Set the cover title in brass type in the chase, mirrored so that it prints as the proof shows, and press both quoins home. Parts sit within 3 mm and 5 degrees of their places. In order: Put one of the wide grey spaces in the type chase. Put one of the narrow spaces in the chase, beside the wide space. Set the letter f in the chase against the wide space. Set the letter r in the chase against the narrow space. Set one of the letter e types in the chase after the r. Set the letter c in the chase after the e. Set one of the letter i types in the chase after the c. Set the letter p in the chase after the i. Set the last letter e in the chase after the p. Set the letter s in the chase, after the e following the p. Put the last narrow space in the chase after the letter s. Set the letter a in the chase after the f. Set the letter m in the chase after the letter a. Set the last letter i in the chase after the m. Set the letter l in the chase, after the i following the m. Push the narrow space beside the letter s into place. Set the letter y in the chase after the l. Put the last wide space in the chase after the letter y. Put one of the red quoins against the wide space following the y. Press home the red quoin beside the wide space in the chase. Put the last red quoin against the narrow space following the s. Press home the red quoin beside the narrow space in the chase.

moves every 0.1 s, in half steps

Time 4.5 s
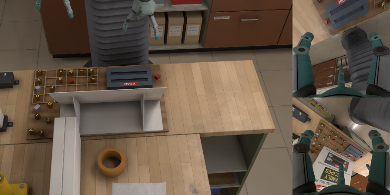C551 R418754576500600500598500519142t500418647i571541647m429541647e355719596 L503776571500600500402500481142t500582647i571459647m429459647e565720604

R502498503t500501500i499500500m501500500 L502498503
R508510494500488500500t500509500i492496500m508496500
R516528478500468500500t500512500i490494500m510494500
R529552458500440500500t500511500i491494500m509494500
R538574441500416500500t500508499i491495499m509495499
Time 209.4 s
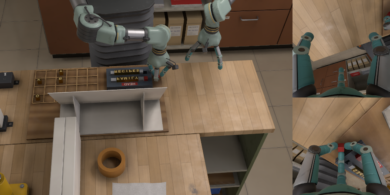C551 R519829550500600500406500467021t500481646i515509645m485509645e450754545 L570802555500600500402500481142t500582647i571459647m429459647e608737615

hold
Rm497502501
Ri501501500
Rt500505500i495497500m504498500
hold
Rt500506500i495497500m504498500
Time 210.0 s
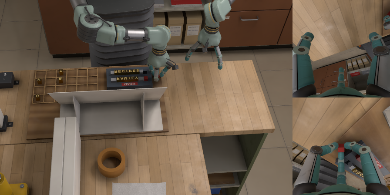C551 R519829550500600500406500467018t500483647i515509647m485508647e450754545 L570802556500600500402500481142t500582647i571459647m429459647e608737615

Rt500501500i499499500
Rt500504498i495497497m505497498
Rt500505497i493496496m506496497
R498484501
R498460501
R495438504500514500500
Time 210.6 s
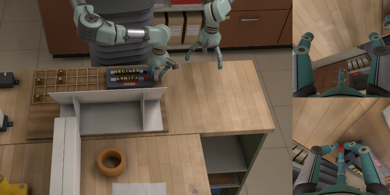C551 R519828550500600500406500467016t500483647i514508647m486508647e450753545 L570802555500600500402500481142t500582647i571459647m429459647e608737615

R489432506500540500500m506497497
R482444506500568500500
R478466507500592500500
R474484509500606500500
R473494511502612499500
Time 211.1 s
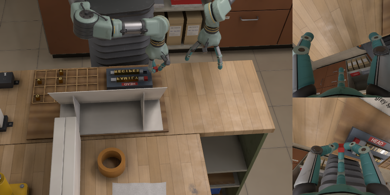C551 R516817551500600500401500514016t500483647i514508647m486508647e447749543 L570802556500600500402500481142t500582647i571459647m429459647e608737615

R472496509500614500500e478536494
R474498509500614500500e479540496
R474498509500614500500e479534496
R473500511500614500500e479532496
R473498511500614500500e480536497
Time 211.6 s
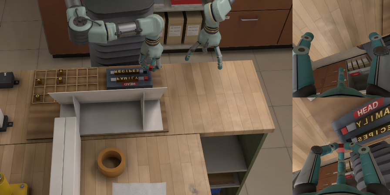C551 R512817552500600500437500577016t500483647i514508647m486508647e441756542 L570802556500600500402500481142t500582647i571459647m429459647e608737615

R472496509500614500500
R474494509500614500500
R474498509500612500500
R476502508500600500500
R480510507500578500500
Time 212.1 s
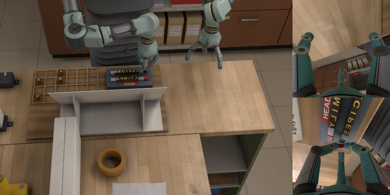C551 R506817554500600500521500598016t500483647i514508647m486508647e437763542 L570802556500600500402500481142t500582647i571459647m429459647e608737615

R486512505500552500500
hold
Ri495495497
hold
hold
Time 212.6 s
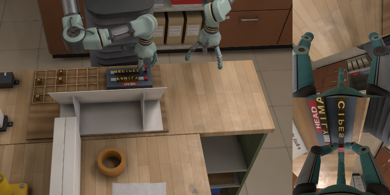C551 R505819555500600500543500591016t500483647i514508647m487508647e436766542 L570802556500600500402500481142t500582647i571459647m429459647e608737615

R498504501500506500500
R500508503500510500500
R500514503500510500500
R498514501
R497514502
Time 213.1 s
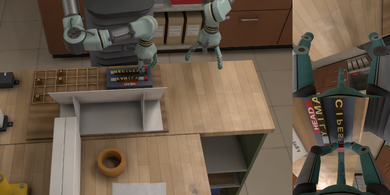C551 R505821555500600500547500588016t500483647i514507647m487508647e436768542 L570802556500600500402500481142t500582647i571459647m429459647e608737615

R497514502
R497512502
R497512502
R498512501i494497497m504496497
R498512501
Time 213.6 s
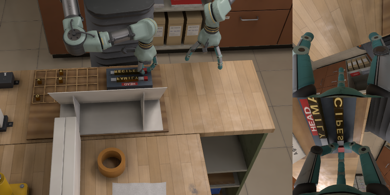C551 R505824555500600500547500588016t500483647i514507647m487508646e436770543 L570802556500600500402500481142t500582647i571459647m429459647e608737615

hold
hold
Rt500504499i497497499m503498499
Ri497496498
Rt500504498i496496498
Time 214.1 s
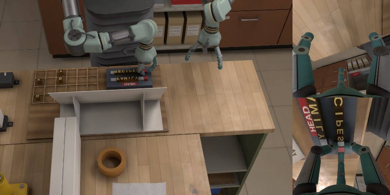C551 R505825555500600500547500588016t500483647i514509647m487507646e436771543 L570802556500600500402500481142t500582647i571459647m429459647e608737615

Ri497496498
Rt500502499i498498499m502499499
Rt500500501i500500501m500500499
Rt500499500i501501500m499501500
Rt500497500i503501500m497501500
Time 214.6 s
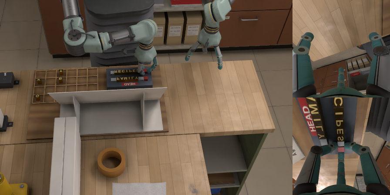C551 R505825555500600500547500588018t500482647i514509647m486508646e436771543 L570802556500600500402500481142t500582647i571459647m429459647e608737615

Rt500496500i504502500m496502500
Rt500494500i506503500m495503500
Ri506503500
Rt500496500
Ri502501500
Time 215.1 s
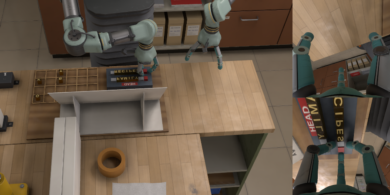C551 R505826555500600500547500588031t500476647i521512647m480511646e436771543 L570802556500600500402500481142t500582647i571459647m429459647e608737615

hold
R497498502i500499500
Rt500503499i497498499m503499499
Rt500507498i493496497m507496497
Ri492495497m508496497
Rt500499501i502501501m497502501
hold
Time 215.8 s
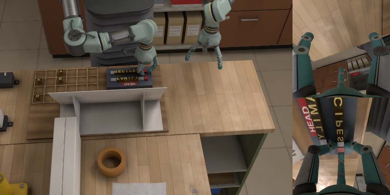C551 R505826555500600500547500588023t500479646i517509645m484509645e436771543 L570802556500600500402500481142t500582647i571459647m429459647e608737615

R498494501t500496501i505503502
R496478501
R490464500
R476464498500494500500
R463478498502490499500
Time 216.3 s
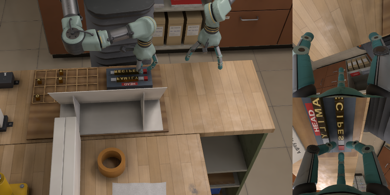C551 R504822554500600500546500589030t500476647i520511646m480511646e435768542 L570802556500600500402500481142t500582647i571459647m429459647e608737615

R467494500
R480502500t500501500
R491510502500498500500
R497516502
R498520501
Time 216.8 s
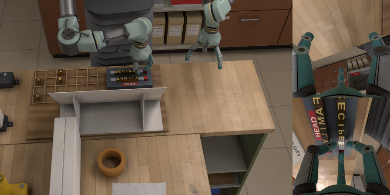C551 R500823554500600500543500590029t500477646i520511646m481511645e431769542 L570802556500600500402500481142t500582647i571459647m429459647e608737615

R498522501
R497524502m499501502
R494526502m497502503
Rm496502504
Rm494503505
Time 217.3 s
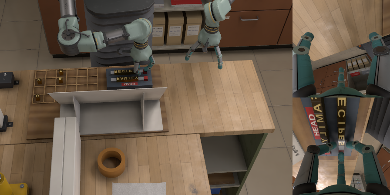C551 R501824554502600500542499591027t500477646i520511646m484509642e430770542 L570802556500600500402500481142t500582647i571459647m429459647e608737615

Rm493504506
Rm492504507
Rm491505508
Rm490505508
R490510503t500490500i508505500m480511508
R490492503t500485500i513507500m471516506
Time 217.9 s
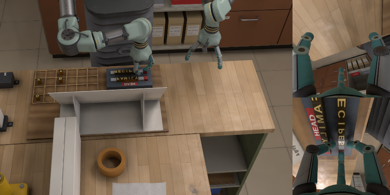C551 R500823554502600500542499591035t500472647i524514647m482510644e430770542 L570802556500600500402500481142t500582647i571459647m429459647e608737614

R491478502t500487500m469518505
R498472501i507504500m469518504
R503464500500494503500t500496500m489506499
R503456498498482501500m508496498
R506458488500460500500m513493498
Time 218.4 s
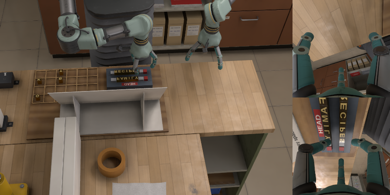C551 R500817554500600500537500593066t500462646i533519647m459524648e431765541 L570802556500600500402500481142t500582647i571459647m429459647e608737615

R510472477500434500500m511494498e509460496
R517484470500412500500e516464498
R521492464500400500500t500501500
R522492466500396500500
R521494464499396498500
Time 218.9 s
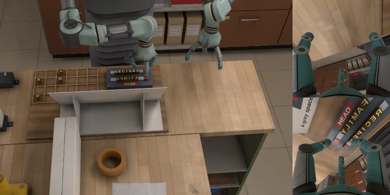C551 R504814547500600501474499597060t500462646i533519647m467519646e434757540 L570802555500600500402500481142t500582647i571459647m429459647e608737615

R517494470499406498500
R513494475499422498500
R510494483499446498500
R504496492
hold
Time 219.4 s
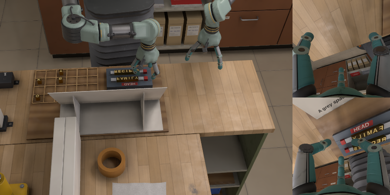C551 R507814542500600500435500576060t500462646i533519647m467519646e437751541 L570802556500600500402500481142t500582647i571459647m429459647e608737615

R497498500500498500500
hold
hold
hold
hold
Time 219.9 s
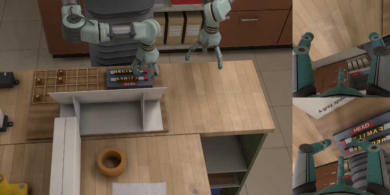C551 R507814542500600500434500575060t500462646i533519647m467519646e437751541 L570802556500600500402500481142t500582647i571459647m429459647e608737615

hold
hold
hold
hold
hold
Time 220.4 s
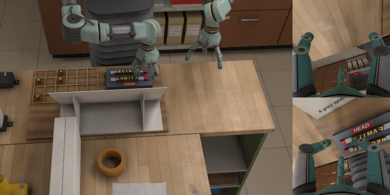C551 R507814542500600500434500575060t500462646i533519647m467519646e437751541 L570802556500600500402500481142t500582647i571459647m429459647e608737615

done
